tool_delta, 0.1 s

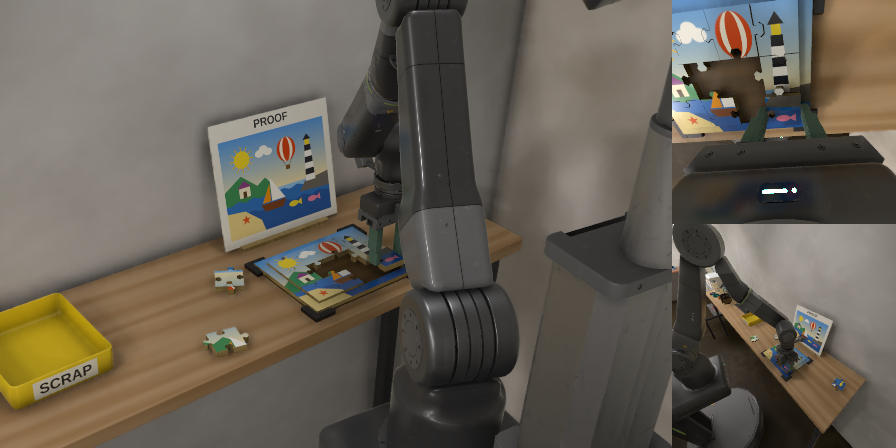R 129 786 1294, -1 100 -1, 77 1 64, 47. Base. Camera 822, 2 49 87, 100 -5 0

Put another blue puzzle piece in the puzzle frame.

R500500504500500500494 B500500500
